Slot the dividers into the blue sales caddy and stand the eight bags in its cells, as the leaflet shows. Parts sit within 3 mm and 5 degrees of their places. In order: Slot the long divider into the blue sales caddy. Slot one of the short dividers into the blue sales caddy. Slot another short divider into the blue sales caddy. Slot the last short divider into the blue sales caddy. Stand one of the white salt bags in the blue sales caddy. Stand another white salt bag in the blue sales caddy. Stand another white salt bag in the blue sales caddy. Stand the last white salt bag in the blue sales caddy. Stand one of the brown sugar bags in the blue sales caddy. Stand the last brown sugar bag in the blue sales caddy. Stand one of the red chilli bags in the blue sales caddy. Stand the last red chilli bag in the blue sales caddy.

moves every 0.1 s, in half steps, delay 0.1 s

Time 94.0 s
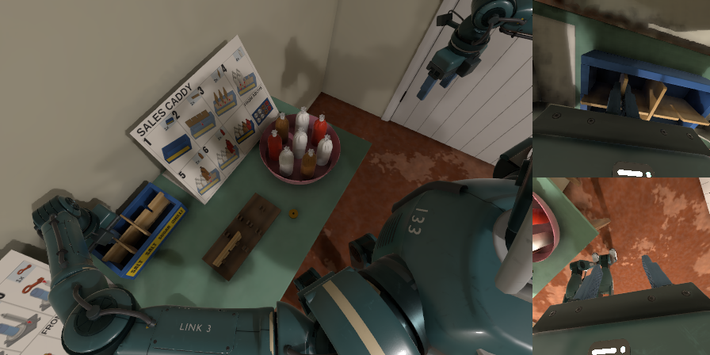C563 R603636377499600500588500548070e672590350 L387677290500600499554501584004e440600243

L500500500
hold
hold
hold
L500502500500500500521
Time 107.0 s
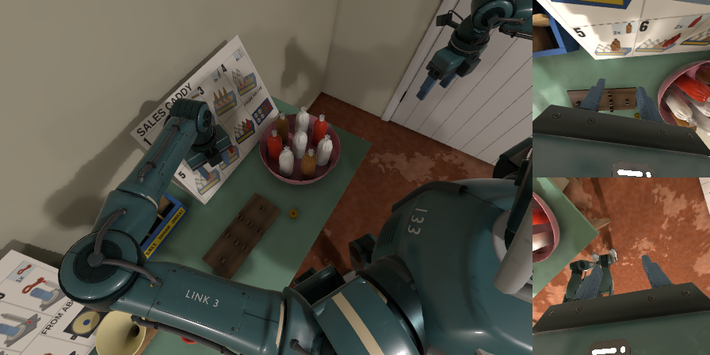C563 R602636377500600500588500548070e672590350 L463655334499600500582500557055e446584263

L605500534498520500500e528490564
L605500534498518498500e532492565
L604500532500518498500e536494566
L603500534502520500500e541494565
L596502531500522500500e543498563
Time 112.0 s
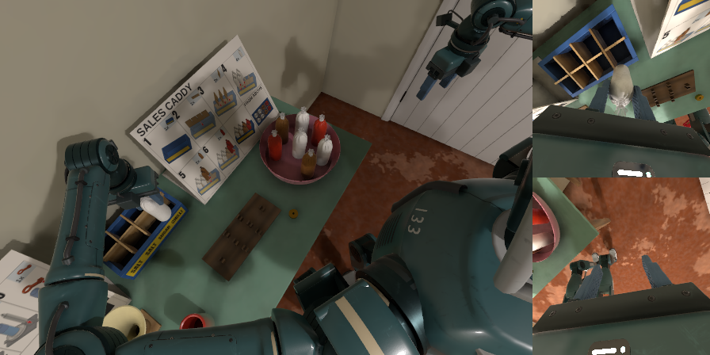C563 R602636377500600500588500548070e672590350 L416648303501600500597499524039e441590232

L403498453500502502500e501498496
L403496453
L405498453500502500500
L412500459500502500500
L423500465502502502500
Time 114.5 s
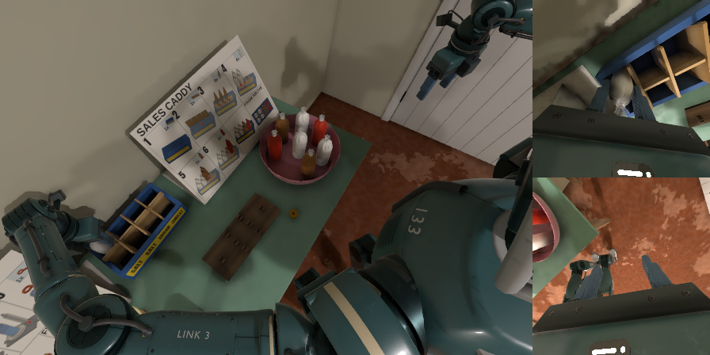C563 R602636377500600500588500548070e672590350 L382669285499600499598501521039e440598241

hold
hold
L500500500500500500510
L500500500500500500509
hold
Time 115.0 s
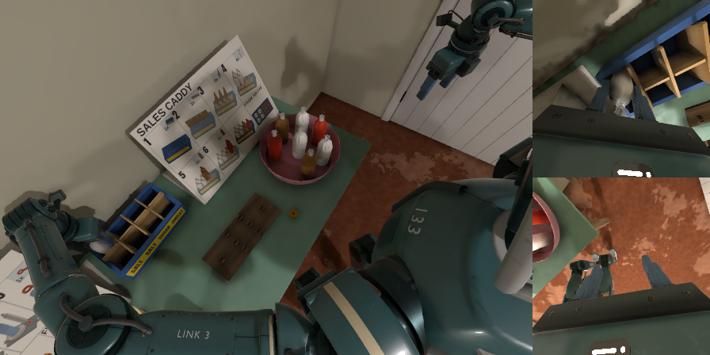C563 R602636377500600500588500548070e672590350 L382669286499600499598501521039e440598241

hold
hold
hold
hold
hold
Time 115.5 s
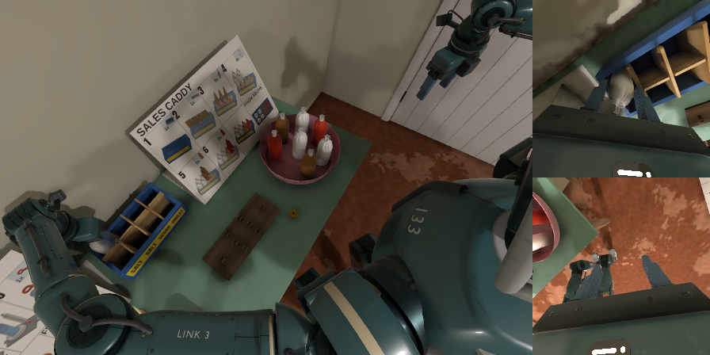C563 R602636377500600500588500548070e672590350 L382669285499600499598501521048e440598241

L500478500502500498507
L500454500
L504430501
L509422504
L530440516
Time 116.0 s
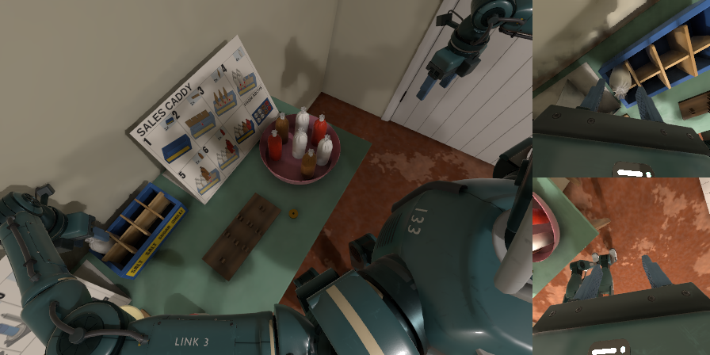C563 R602636377500600500588500548070e672590350 L383656286500600500598500521055e441594238

L554470529
L575490543e502488478
L590498552e503488482
L599502558
L601504556
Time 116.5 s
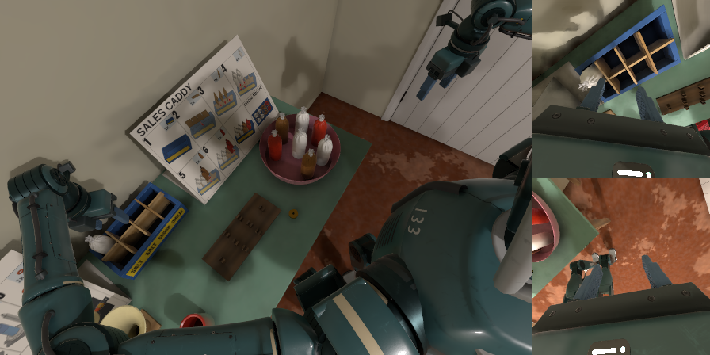C563 R603636377500600500588500548070e672590350 L403652298499600500598501521055e441591234

L601504556
L601502558
L601502558498500500500e501484537
L599502558
L599502558
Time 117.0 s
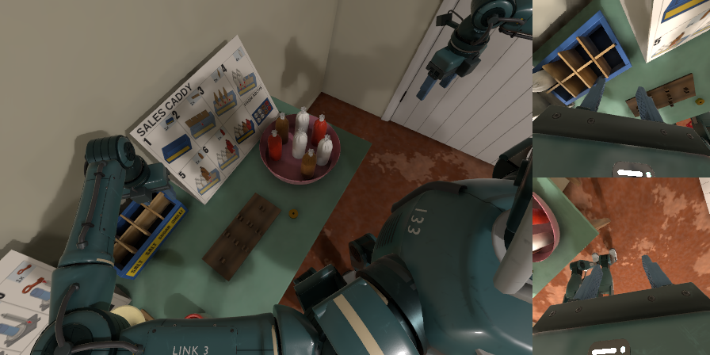C563 R602636377500600500588500548070e672590350 L429653314499600500598501521055e441588240

L599504556
L599502558e508488556
L599502558e512482563
L601502558
L599502558
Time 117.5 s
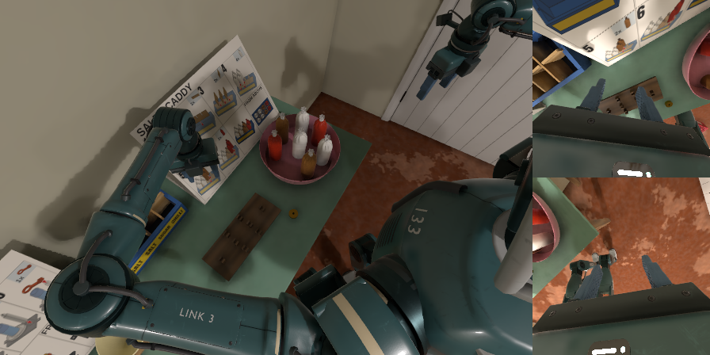C563 R602636377500600500588500548070e672590350 L455653329500600500598500521055e444585257

L599502556
L599502556e532492579
L599502558e538492581
L599502558e545490582
L599502558
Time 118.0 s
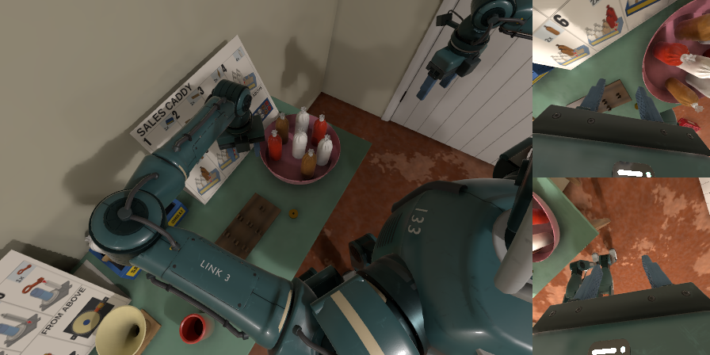C563 R602636377500600500588500548070e672590350 L484654346500600500598500521055e453583278

L599502558
L599502558
L597504555500500500500e568502572
L592502552
L581502546
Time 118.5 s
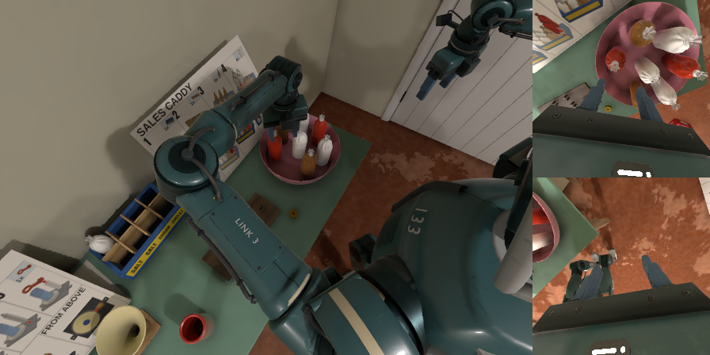C563 R602636377500600500588500548070e672590350 L507655360500600500598500522055e470584298

L559502534
L535500521
L516500511
hold
L500500500
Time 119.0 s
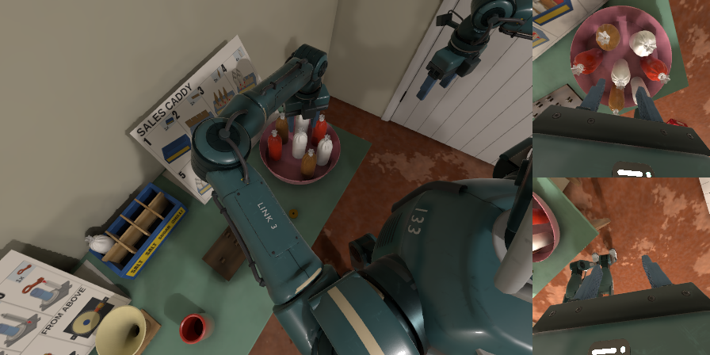C563 R602636377500600500588500548070e672590350 L516655366500600500598500522055e477586304

hold
hold
hold
L498520500
L498540498
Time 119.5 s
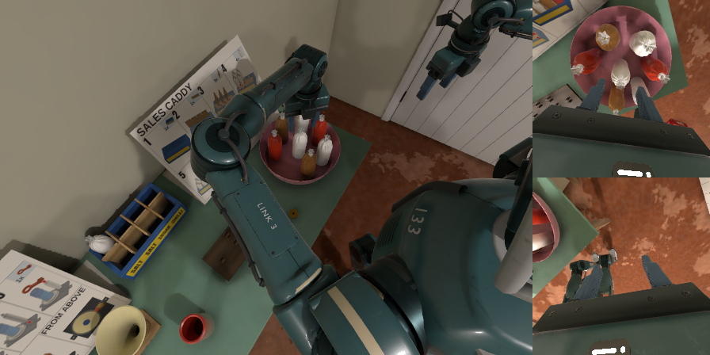C563 R603636377500600500588500548070e672590350 L516656366500600500598500521055e477586304

L498562498e503524507
L498568500500500500495
L500556500
L500536500
L500518500
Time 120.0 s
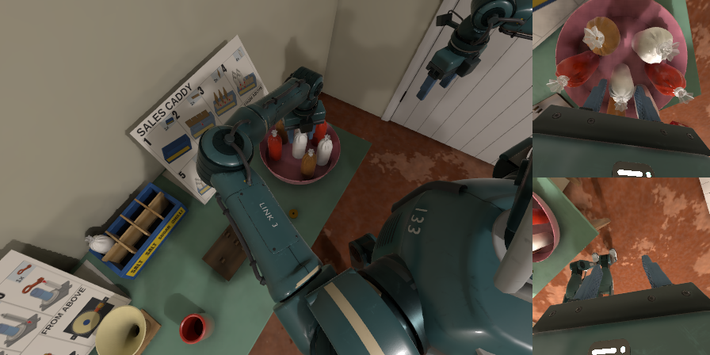C563 R602636377500600500588500548070e672590350 L516670365500600500598500521050e477593305

hold
hold
L500500500500500500483
hold
hold
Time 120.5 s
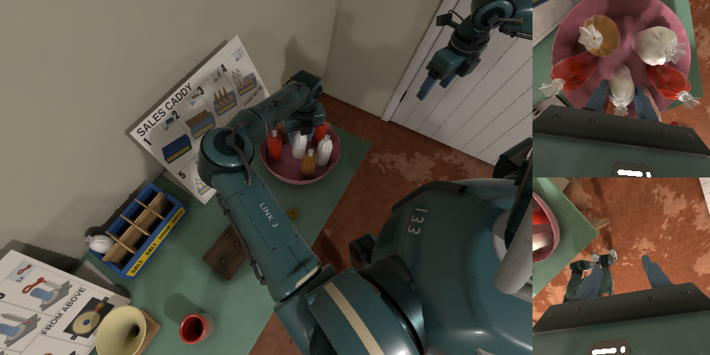C563 R602636377500600500588500548070e672590350 L516671365500600500598500521041e477594305

hold
hold
hold
L498476500
L495450495500500500490
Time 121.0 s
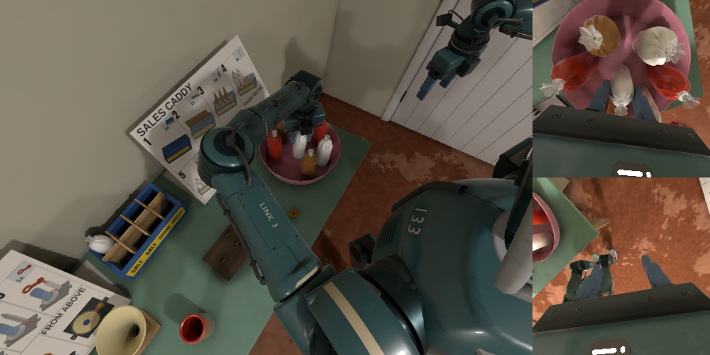C563 R602636377500600500588500548070e672590350 L516670365500600500598500521040e477593305

L483422482
L470410466e462442462
L451418448
L436438433
L425466424
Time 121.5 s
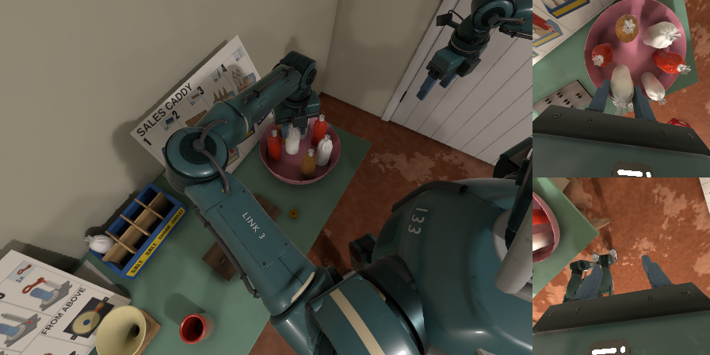C563 R602636377499600500588500548070e672590350 L504649353500600500598500521039e465581293

L419484421e433486416
L417496421e438492411
L415498423e442500407
L413500424e447508404
L412500426e455512404
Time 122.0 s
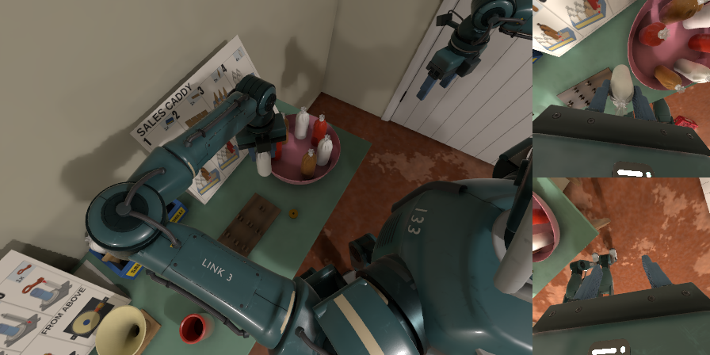C563 R602636377499600500588500548070e672590350 L484648334500600500598500521039e449580269

L412500426e464516403
L410500428e471514399
L407498431e478518402
L407500433e485522408
L408500436e492522415
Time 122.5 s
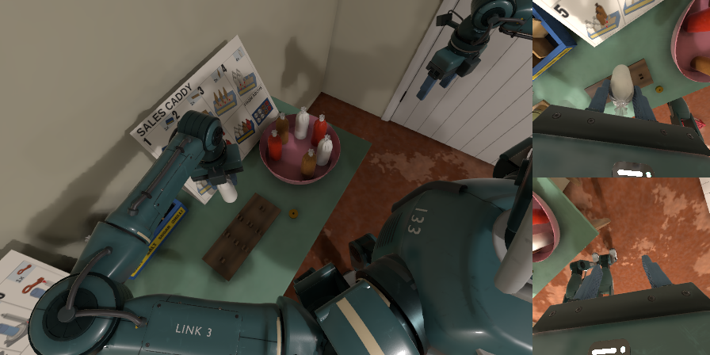C563 R602636377499600500588500548070e672590350 L460648315500600500598500521039e442585243

L406498439e497522420
L404498439e502522427
L403498441500500500500
L403498443
L401498444
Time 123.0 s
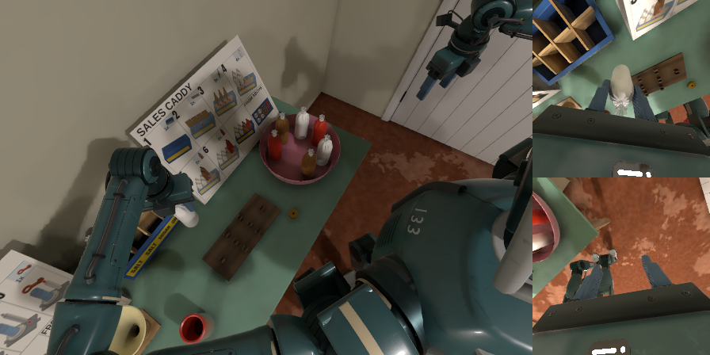C563 R602636377499600500588500548070e672590350 L435648298501600500598499521039e442591224

L400500448
L398500450
L398498450
L399498452e501500496
L406498460502500502500e499494504
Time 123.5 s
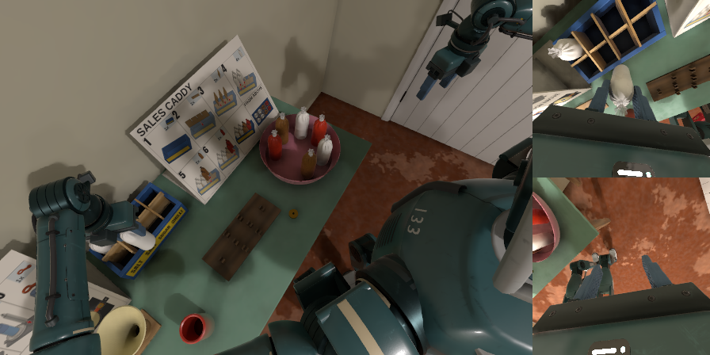C563 R602636377500600500588500548070e672590350 L408648284501600499598499521039e443594218

L415498467e498492512
L437498476
L462498487
L482498497
hold
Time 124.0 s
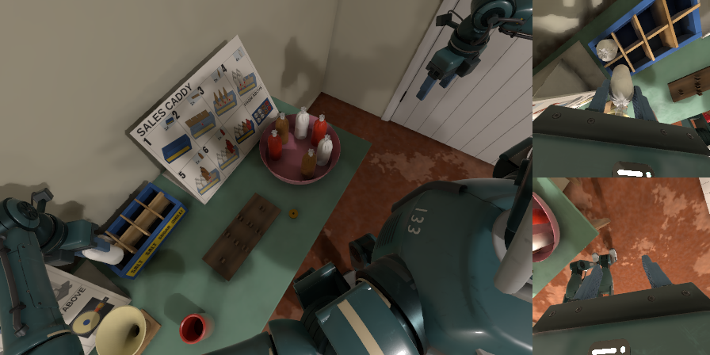C563 R602636377500600500588500548070e672590350 L394648278500600500598500521039e443593221

L500498502
hold
L500500500
L502512502
L503526505
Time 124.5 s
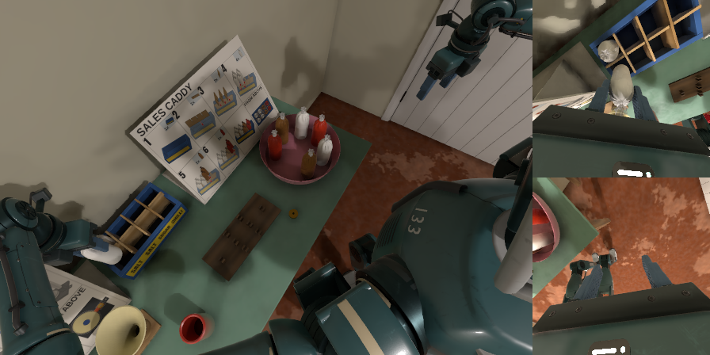C563 R602636377500600500588500548070e672590350 L394649278499600500598501521039e443593221

L504550503
L502568502
L500576500
L500568502
L500546500
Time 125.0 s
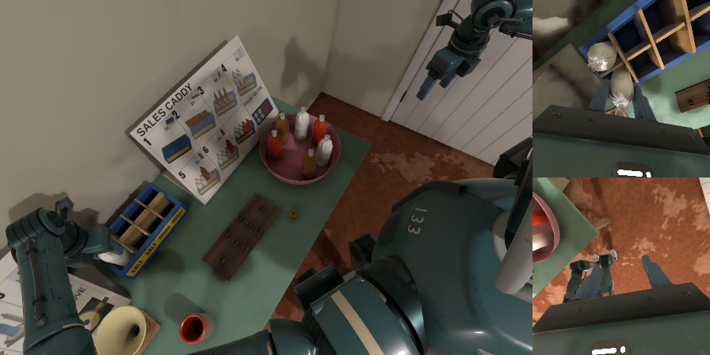C563 R602636377500600500588500548070e672590350 L394666278500600500598501521039e442597223

L500526500
hold
L502502500
L500500500500500498500
hold
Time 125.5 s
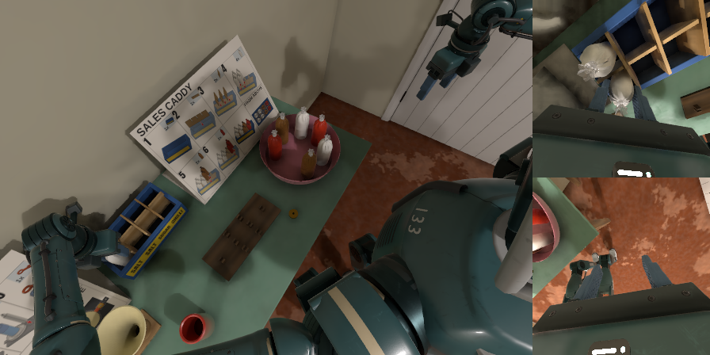C563 R602636377500600500588500548070e672590350 L394669278499600500598501521039e442597223

hold
L502502500500500500510
L502502500500500500508
hold
hold
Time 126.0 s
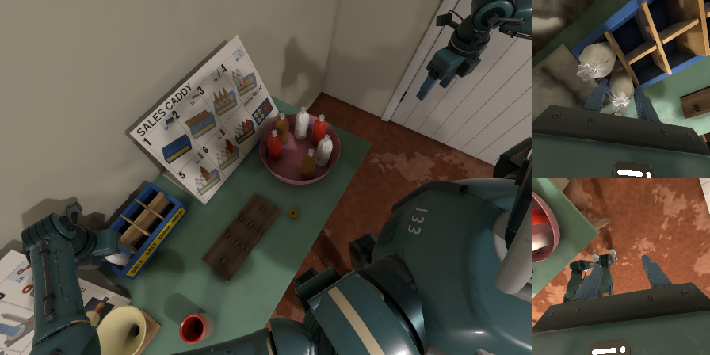C563 R602636377500600500588500548070e672590350 L394669278500600500598500521047e442597223

hold
hold
L500478500500500500508
L500452500
L504422503e504482491
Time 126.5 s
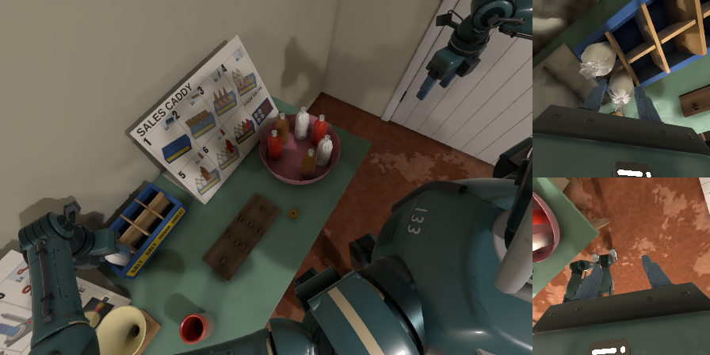C563 R602636377500600500588500548070e672590350 L394665278500600500598500521055e442597222

L513408509e503478493
L534418525e502476498
L555442543e501482504
L570468558
L581490566
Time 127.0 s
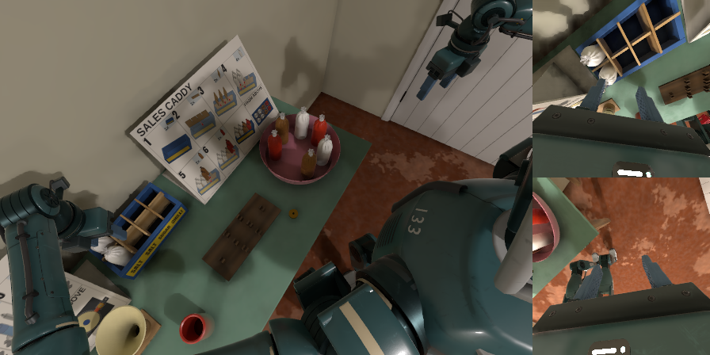C563 R603636377500600500588500548070e672590350 L405647287500600500598500521055e443592223

L586502571
L584504569
L584504571
L586506571e496484552
L586508571e499480559
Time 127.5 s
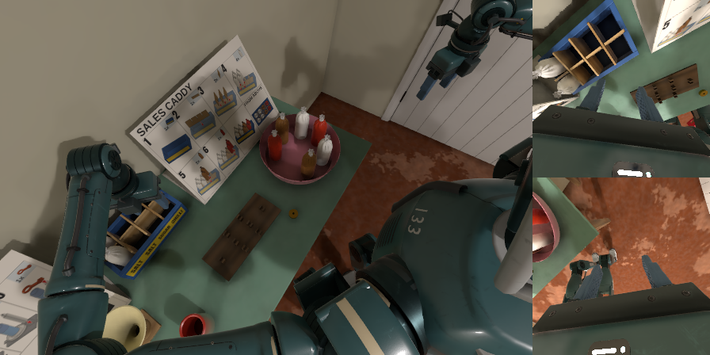C563 R602636377500600500588500548070e672590350 L427648307500600500598500521055e441589233

L584508569500500500500e502480564
L584506569e505484570
L586506571e508486575
L584506571e512488576
L584506569e517490581
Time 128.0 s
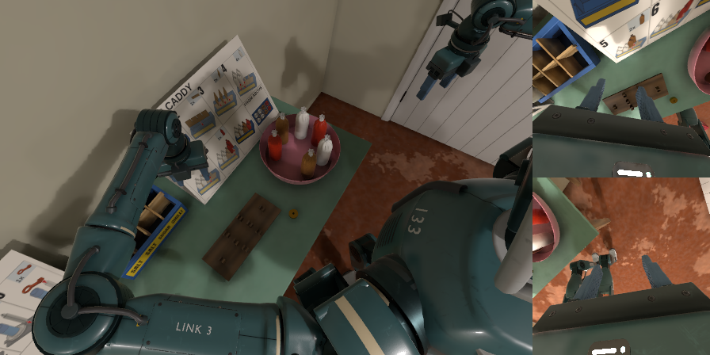C563 R602636377500600500588500548070e672590350 L449650326499600500598501521055e443584252

L584506569e521490579
L584506569e527492583
L584506571e534492586
L584506571
L584508571500500500500
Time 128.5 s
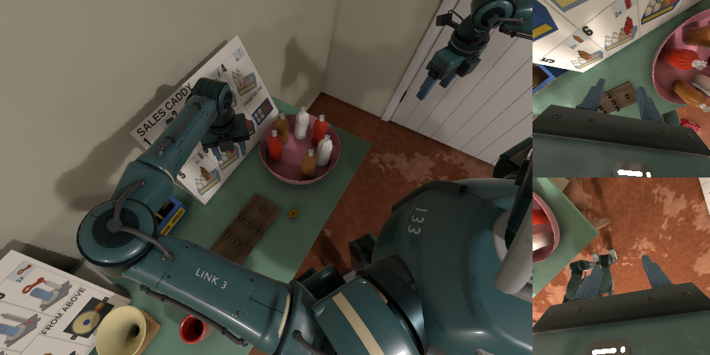C563 R602636377500600500588500548070e672590350 L472651345500600500598500522055e451582274

L584506571
L586506570
L586506570e565506578
L586506571e572504573
L584506571e578512572
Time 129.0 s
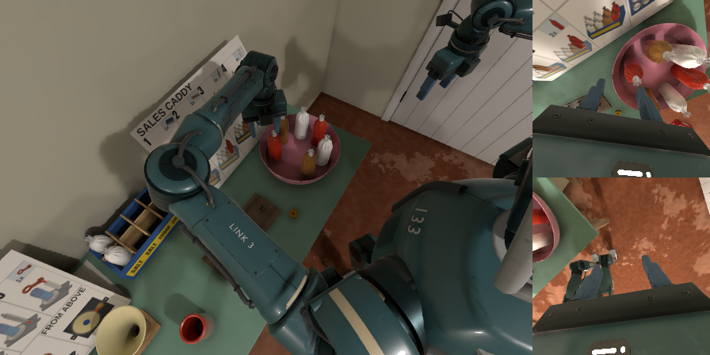C563 R602636377500600500588500548070e672590350 L496653366499600500598501522055e467584296

L584506571e583518567
L583508569e590522562
L577506564e590524552
L567506556e587524543
L547504542e570520530
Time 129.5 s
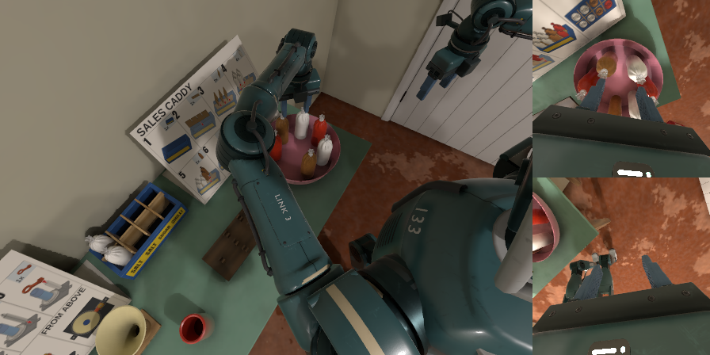C563 R603636377500600500588500548070e672590350 L515655381500600500598500522055e491590311

L530502526e547514519
L512500512500500498500e523506508
L503500505
hold
hold
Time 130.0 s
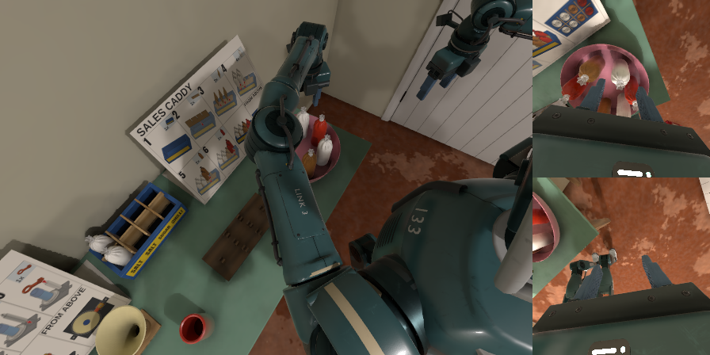C563 R602636377500600500588500548070e672590350 L519655385500600500598500522055e497592314

L498520498
L496540497
L496560497
L498568500500500500495
L502558500
